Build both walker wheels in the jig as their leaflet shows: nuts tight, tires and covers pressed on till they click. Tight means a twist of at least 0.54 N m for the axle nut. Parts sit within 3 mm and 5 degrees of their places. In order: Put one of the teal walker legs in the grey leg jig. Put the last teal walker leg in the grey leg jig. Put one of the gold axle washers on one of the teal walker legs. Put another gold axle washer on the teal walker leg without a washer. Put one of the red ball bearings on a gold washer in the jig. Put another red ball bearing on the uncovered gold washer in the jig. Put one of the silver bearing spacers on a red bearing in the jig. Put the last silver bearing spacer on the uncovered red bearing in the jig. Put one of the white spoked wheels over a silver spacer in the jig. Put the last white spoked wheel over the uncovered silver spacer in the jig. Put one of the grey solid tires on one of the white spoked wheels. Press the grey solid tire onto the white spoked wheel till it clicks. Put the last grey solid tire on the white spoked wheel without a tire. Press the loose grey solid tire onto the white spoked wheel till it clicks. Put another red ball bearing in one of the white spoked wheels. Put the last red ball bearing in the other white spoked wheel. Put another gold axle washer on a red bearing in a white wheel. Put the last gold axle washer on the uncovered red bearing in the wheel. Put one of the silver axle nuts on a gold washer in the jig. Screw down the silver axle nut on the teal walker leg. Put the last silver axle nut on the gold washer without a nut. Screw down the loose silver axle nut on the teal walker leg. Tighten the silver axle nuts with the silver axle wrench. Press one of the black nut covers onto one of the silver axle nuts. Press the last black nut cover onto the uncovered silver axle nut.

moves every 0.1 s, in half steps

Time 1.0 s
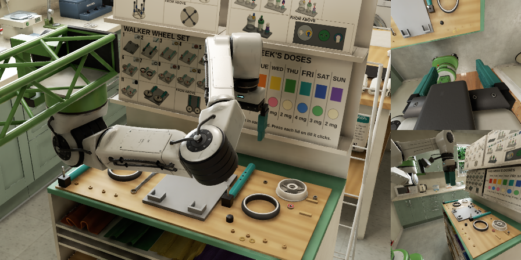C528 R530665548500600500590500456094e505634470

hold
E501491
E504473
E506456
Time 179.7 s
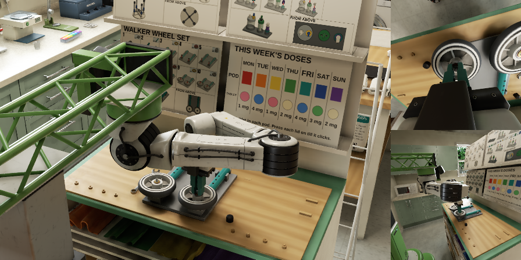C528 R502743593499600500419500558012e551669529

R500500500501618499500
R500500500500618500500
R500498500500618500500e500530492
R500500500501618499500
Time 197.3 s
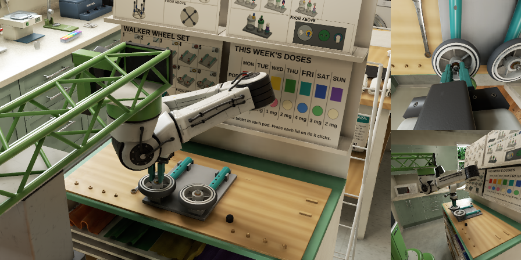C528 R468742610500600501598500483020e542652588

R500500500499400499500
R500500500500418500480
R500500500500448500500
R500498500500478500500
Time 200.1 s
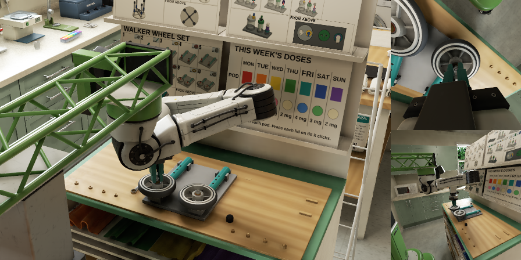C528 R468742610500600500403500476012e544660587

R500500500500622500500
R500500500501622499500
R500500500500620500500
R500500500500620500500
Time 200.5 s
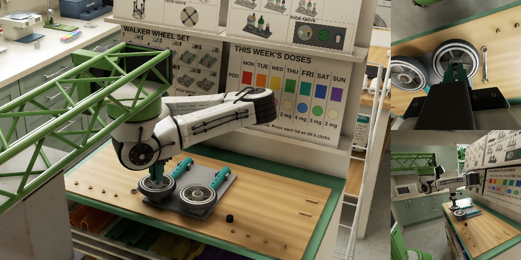C528 R468742610500600500420500560012e545664586

R500500500500618500500
R500500500500596500500
R500500500500570500515
R500500500501538499508
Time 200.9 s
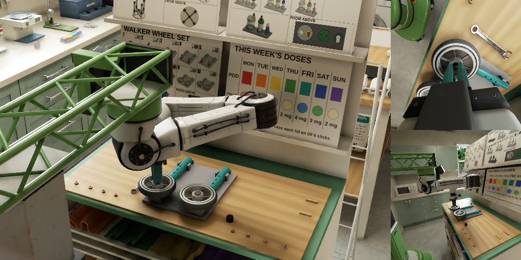C528 R468742610500600500478500598012e545667585

hold
R500500500500502500500
hold
hold
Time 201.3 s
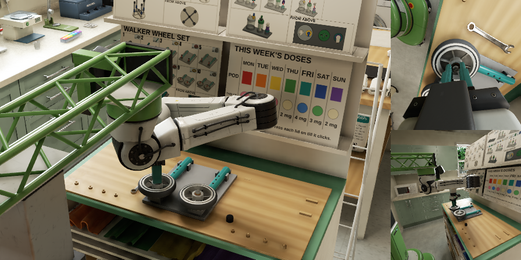C528 R468742610500600500484500599020e545667586

hold
hold
R499500499500464500500
R499500499500426500500
R500500500500402500500
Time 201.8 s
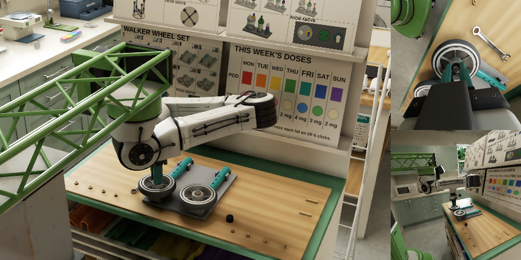C528 R468742610500600500467500595020e545666586

R500498500500392500500
R500498500500386500500
R500498500500384500500
R500500500500384500500
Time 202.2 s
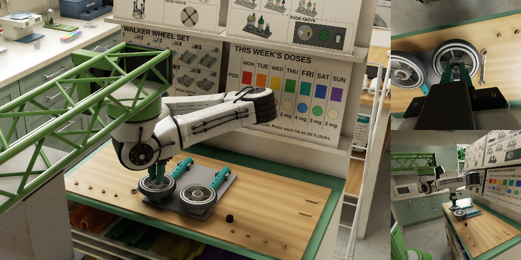C528 R468742610500600500410500543020e545662586

R500500500500384500500
R500500500500384500500
R500498500500384500500
R500498500500384500500
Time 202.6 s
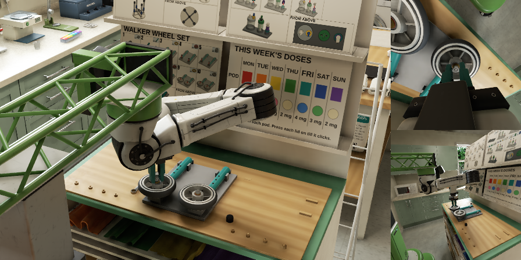C528 R468742610500600500413500451020e544659587

R500500500500384500500
R499500499500386500500
R499500499500386500500
R501498499500384500500
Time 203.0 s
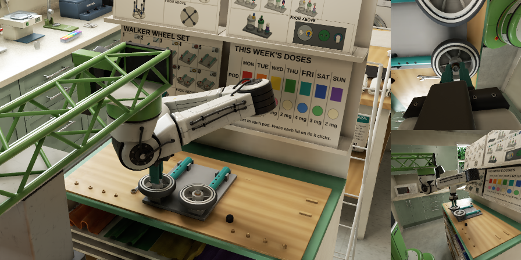C528 R468742610500600500478500402020e543656588

R500498500500384500500
R500498500500384500500
R500500500500384500500
R500500500500386500500
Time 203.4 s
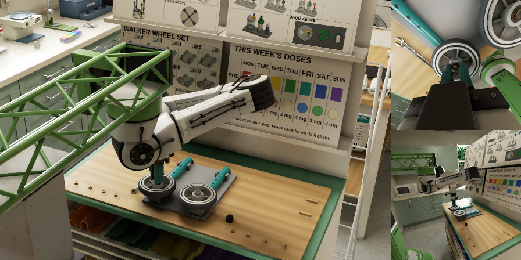C528 R468742610500600500559500419020e542653588

R500500500500386500500
R500498500500384500500
R500498500500384497500
R500500500501384499500
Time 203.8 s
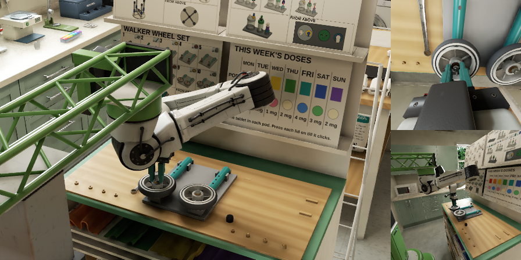C528 R468742610500600500600500490020e541651589

R499500499500388500500
R501498499500402500500
R500498500499422499480
R500500500499456499500
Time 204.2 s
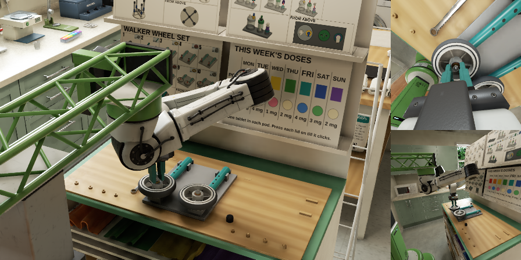C528 R468742610500600500582500558020e541649589

R500500500500484500500
hold
hold
hold
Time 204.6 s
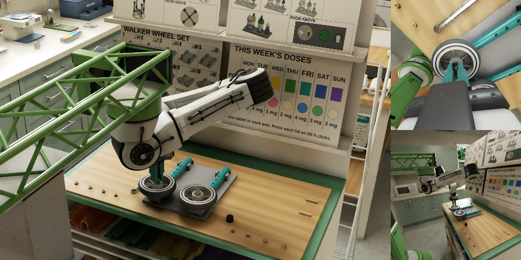C528 R468742610500600500577500564012e541649589

hold
hold
R499500499500526500500
R499500499500558500500
R500500500500586500500
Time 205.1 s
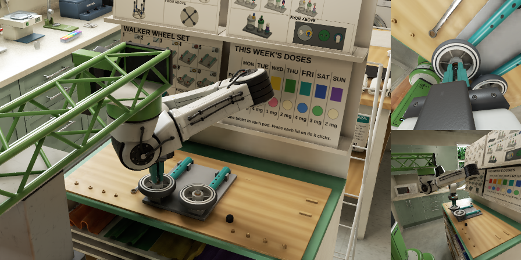C528 R468742610500600500592500540012e541650589

R500500500500606500500
R500500500500616500500
R500500500500618500500
R500500500501618501500
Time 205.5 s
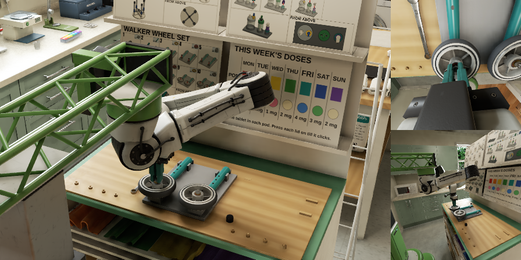C528 R468742610500600500591500458012e541652589

R500500500501620501500
R500500500500620500500
R500500500500618500500
R500500500500618500500
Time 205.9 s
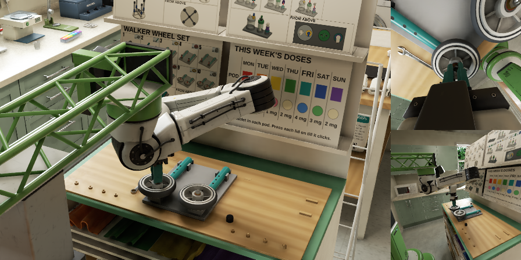C528 R468742610500600500537500407012e542654588

R500500500501620501500
R500500500501620499500
R500500500501618499500
R500500500500618500500
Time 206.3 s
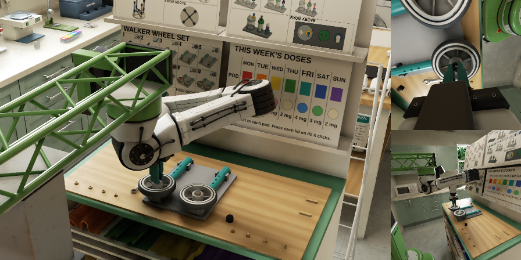C528 R468742610500600500444500417012e543657588

R500500500501618501500
R500500500500618500500
R500500500500618500500
R500500500500620500500
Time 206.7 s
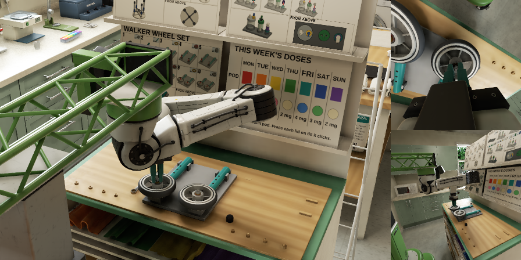C528 R468742610500600500401500490012e544661587

R500500500501620499500
R500500500500618500500
R500500500500618500500
R500500500500620500500
